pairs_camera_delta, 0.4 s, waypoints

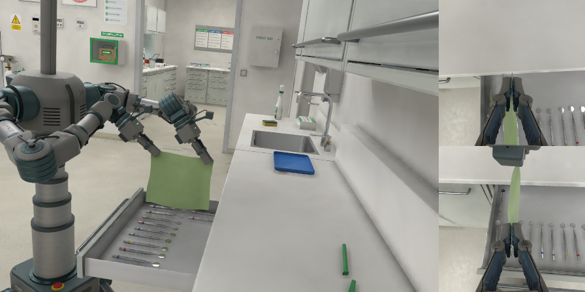R -219 20 1213, 68 71 18, -3 27 -96, 2. L -41 45 1192, 54 83 9, -21 24 -95, 2. Base. Camera 609, 9 -96 -27

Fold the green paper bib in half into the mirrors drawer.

R: position x=-8 y=+68 z=-1 rotation rx=+0.2 ry=-1.0 rz=+4.0 grip=+1 | L: position x=-7 y=+68 z=-2 rotation rx=+0.7 ry=-1.0 rz=+3.1 grip=+2 | base forward=+0 left=+0 turn_left=+0.0
